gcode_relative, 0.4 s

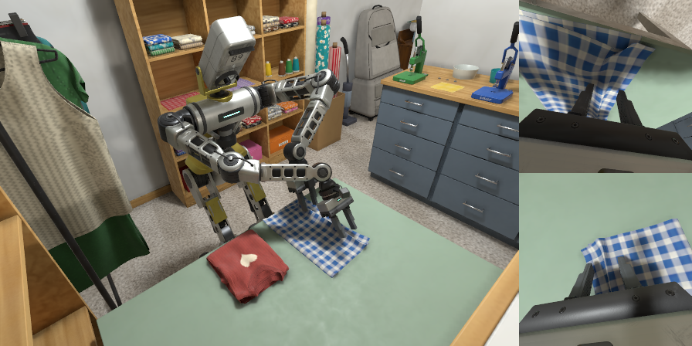R 650 66 815, 61 0 -79, 1 -100 0, 44. L 482 63 815, 38 1 -93, -1 100 0, 42. Base. Camera 1036 -527 1523, -68 47 -57, 60 79 -7

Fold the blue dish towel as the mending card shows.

T1 G91 G1 X8.3 Y0.4 Z-11.4 A0.0 B0.0 C0.0 S40.9
T2 G91 G1 X10.3 Y1.0 Z-12.2
